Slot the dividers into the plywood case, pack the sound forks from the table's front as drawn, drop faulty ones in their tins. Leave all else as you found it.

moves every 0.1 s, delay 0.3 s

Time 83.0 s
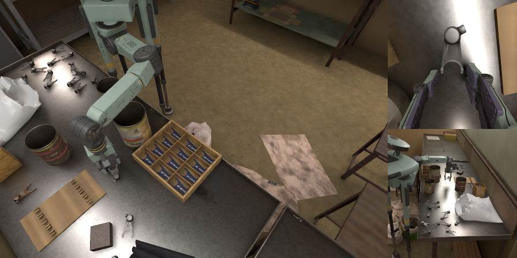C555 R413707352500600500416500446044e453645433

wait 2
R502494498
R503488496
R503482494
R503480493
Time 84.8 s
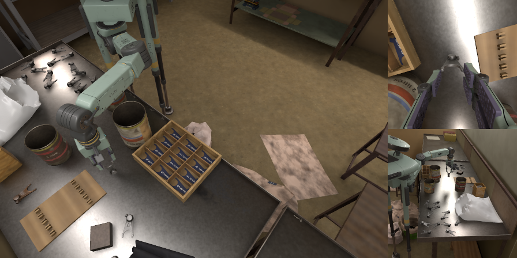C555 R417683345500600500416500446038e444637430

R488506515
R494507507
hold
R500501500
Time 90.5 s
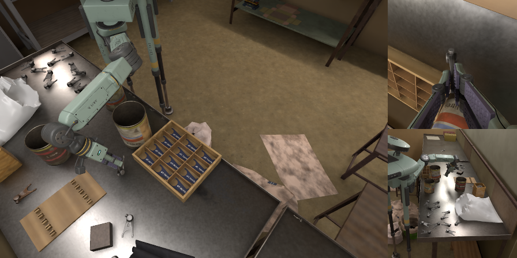C555 R424695347544590505414540532005e434637425

R495503492475468505500e514506504
R496504492475468506500e515509504
R495504492476470508500e515510504
R496503492476470509500e513507504
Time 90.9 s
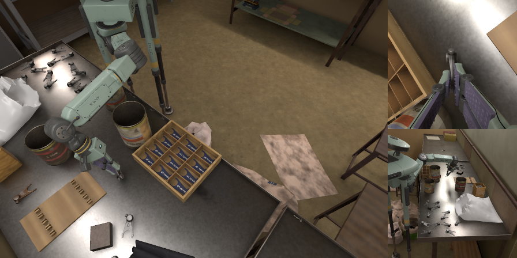C555 R421697343542590490411538475005e439636428

R497504493480474508500e509504504
R497505495485480506500
R498508497492489503500
R499509498
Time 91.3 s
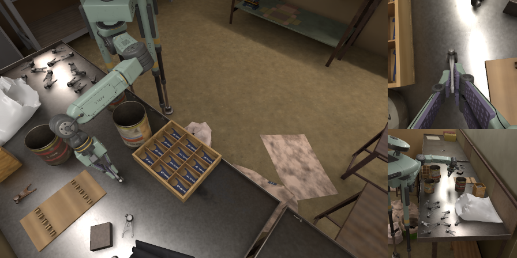C555 R420699340538589476430511429005e445639430

R499509500
R500506500
R501503500
hold
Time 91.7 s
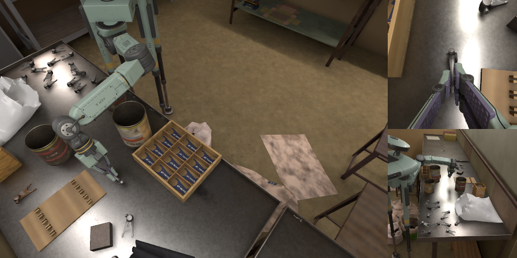C555 R419702338538588472441500420005e446641430

hold
R500502500500500500540
R500502500500500500540
R501502500500500500540
R501500500500500500540
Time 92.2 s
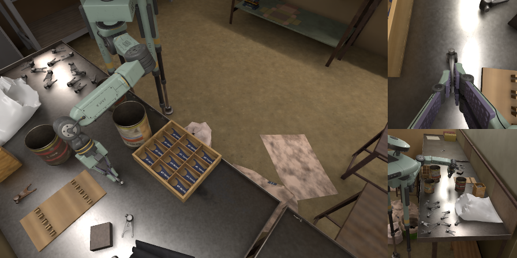C555 R419703338538588472440500420005e446641430

R500499500
hold
hold
hold
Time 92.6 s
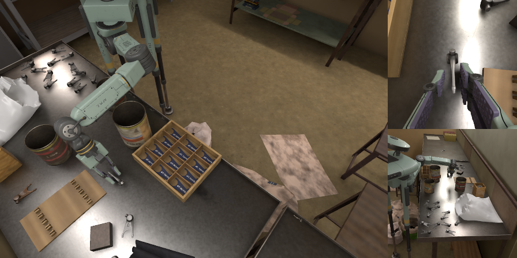C555 R419703338538588473441500420030e446642430

hold
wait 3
R502498502506500509500
R505496503513500519500
R508495504518500525500
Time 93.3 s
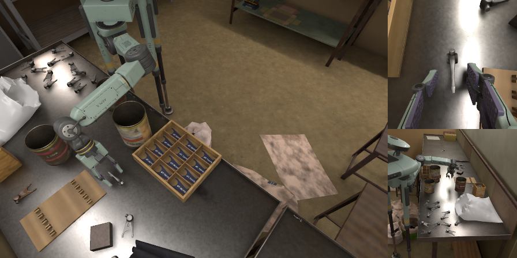C555 R419703338538588473441500420050e446642430

R506496504519500526500
R505497505513500518500
R505499506
R505499507501500501500
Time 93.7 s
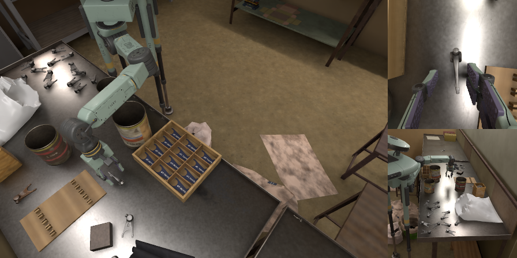C555 R421701340511599492441500420050e447648428

R505500506500500500500
R505501506
R505501506
R505500506
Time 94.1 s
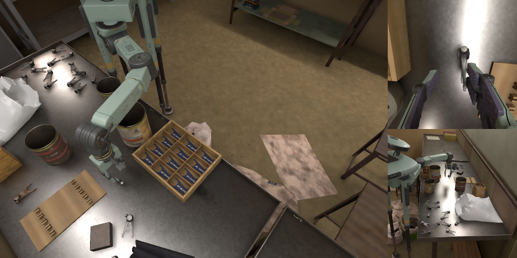C555 R423701342500600500440500420050e448649428

R504499506
R504500505
R503500504
hold
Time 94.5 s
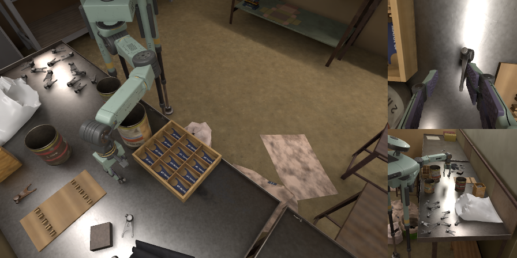C555 R425701345500600500440500420050e451649431

hold
hold
R503498497497494494483
R505497494494489489500
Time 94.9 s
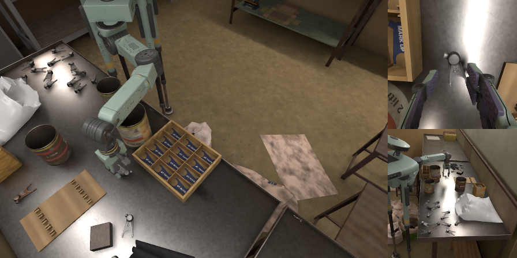C555 R426701346500600500440500420050e453648432

R505500493493488488500
R505505493493489490500
R503507496496493494500
R501507499499498498476
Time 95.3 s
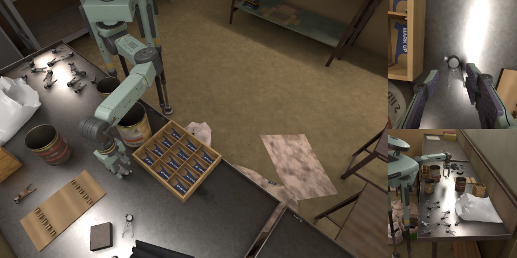C555 R427700345508600496447501415044e453646432

R500504500
R500502500500500500500
hold
hold
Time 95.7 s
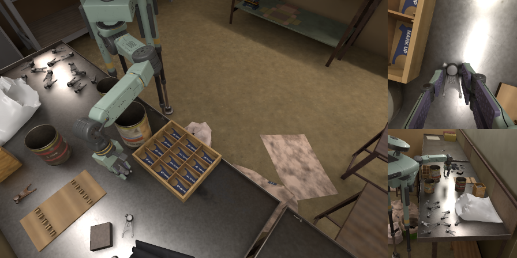C555 R429703343518598491456500410030e452645432

R500500500
hold
hold
R500493500
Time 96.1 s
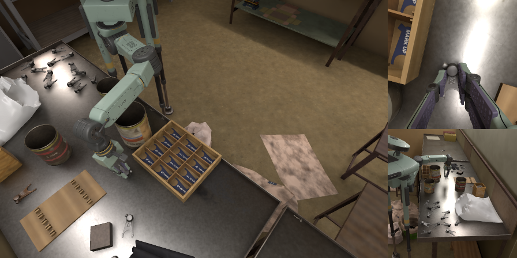C555 R429703343518598491457500410020e452645432

R500485500
R500477500
R499472499500501500500
R497474496500506500500
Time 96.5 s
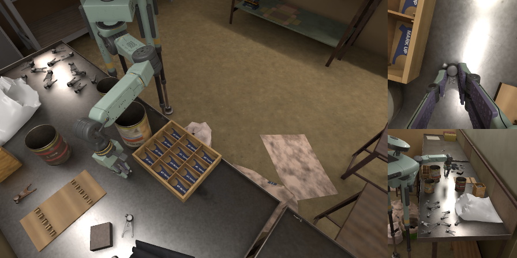C555 R429701343518598491456500410020e452645432

R494478490500513500500
R486485479500519500500
R478491469500524500500
R475497465500525500500
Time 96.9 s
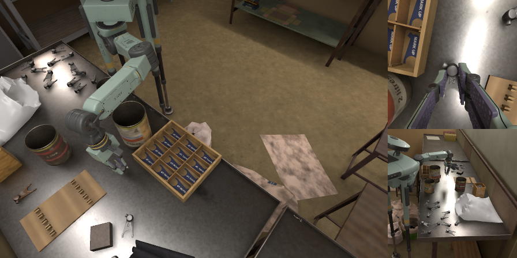C555 R428690342518598490451500413020e449640432

R477499465499523499500
R482500471499518499500
R486501478499514499500
R491500485499509500500
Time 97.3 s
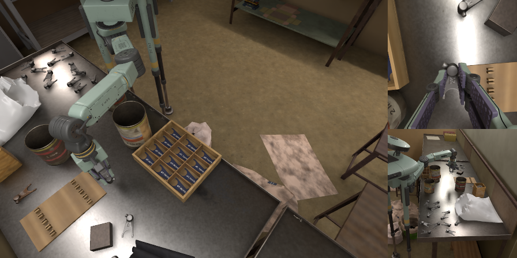C555 R419687329512598486424500435020e437642425

R495500493499505500500
R498500497
hold
hold
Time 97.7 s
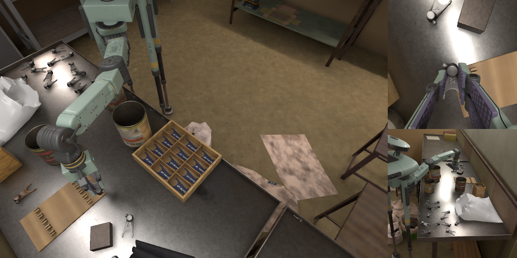C555 R413687321510598483414500450020e423645419

hold
B500500501
B500500509
B500500524
B500500540
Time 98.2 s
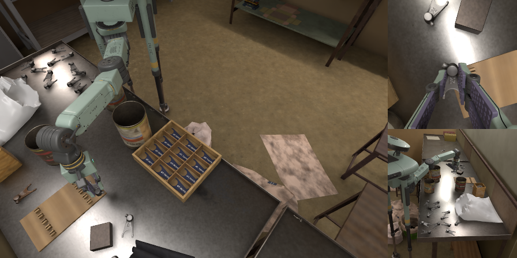C555 R413687320510598482413500451020e422646418

B500500554
B500500562
B500500565
B500500562
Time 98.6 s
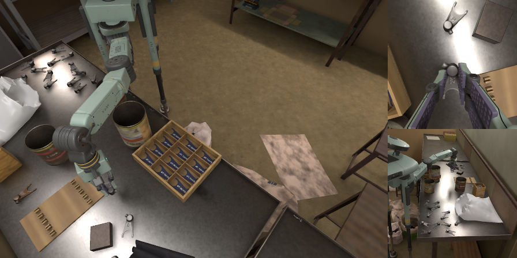C555 R429687322512598483416500445020e431645420

B500500556
B500500543
R499499500500500499500 B500500528
B500500511
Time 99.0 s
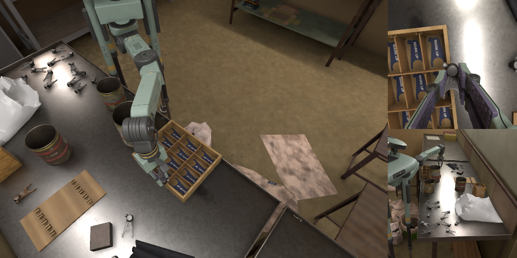C555 R474687331514598486428500430020e457646429

hold
hold
R501502499 B500500501
R502505497
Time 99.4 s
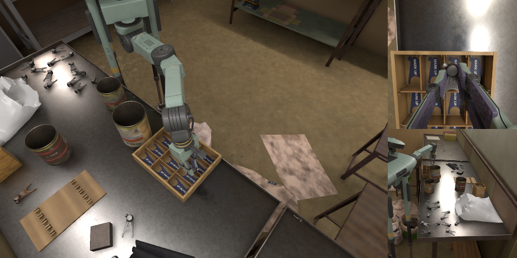C555 R495687339515598487435500424020e469645435

R501507495
R501507495
R500508496
R501511498
